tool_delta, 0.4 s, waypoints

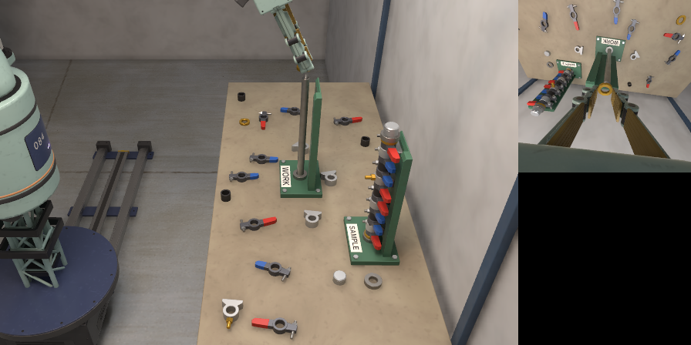R 107 577 1165, 43 90 -1, 2 1 100, 36. Base. Camera 977, 0 63 78, 100 1 0

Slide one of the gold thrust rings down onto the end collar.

R563505647499499499490 B500500500
